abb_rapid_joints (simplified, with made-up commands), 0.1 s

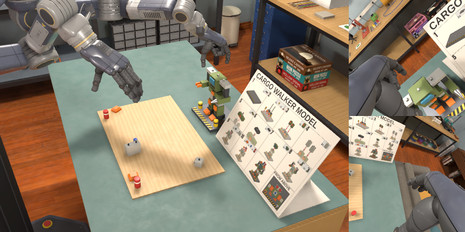R joints -66 83 51 102 -71 -97 -26, 483 -61 411, 0 0 -100, 100 0 0, 96, tips 15 -12 123, 21 106 124, 4 106 125, -13 107 122, -28 104 102. L joints 50 81 -78 59 53 -65 39, 663 439 257, 2 1 -100, -88 -47 -3, 51, tips 15 -1 124, 15 -92 125, 6 -43 74, -10 -40 66, -21 -39 60. Torso joints 697. Base. Camera 827 -809 914, -20 78 -59, 97 25 -1
T_ROB_R: MoveAbsJ [-66.0,82.8,50.6,102.3,-71.0,-97.4,-25.6], v10, fine, tool0;
T_ROB_R: g_MoveTo 96.0;
T_ROB_R: Set_thumb [14.9,-12.0,123.1];
T_ROB_R: Set_index [21.1,105.6,124.2];
T_ROB_R: Set_middle [3.9,106.3,125.3];
T_ROB_R: Set_ring [-12.6,106.7,121.6];
T_ROB_R: Set_little [-28.1,104.4,102.2];
T_ROB_L: MoveAbsJ [50.3,81.5,-77.9,59.0,53.1,-64.5,39.1], v10, fine, tool0;
T_ROB_L: g_MoveTo 51.2;
T_ROB_L: Set_thumb [15.4,-1.5,124.2];
T_ROB_L: Set_index [15.1,-92.2,125.3];
T_ROB_L: Set_middle [6.1,-43.1,74.1];
T_ROB_L: Set_ring [-9.8,-40.2,65.9];
T_ROB_L: Set_little [-21.4,-39.0,59.6];
Set_torso [697.0];
Set_base [0.0,0.0,0.0];

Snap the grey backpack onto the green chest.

T_ROB_L: MoveAbsJ [51.1,81.1,-80.4,66.3,49.3,-68.9,46.3], v300, fine, tool0;
T_ROB_L: g_MoveTo 44.7;
T_ROB_L: Set_thumb [15.4,-6.4,124.8];
T_ROB_L: Set_index [15.1,-88.5,125.8];
T_ROB_L: Set_middle [5.8,-43.6,74.2];
T_ROB_L: Set_ring [-9.8,-40.2,66.0];
T_ROB_L: Set_little [-21.2,-39.1,59.7];
Set_base [-0.1,0.0,0.0];
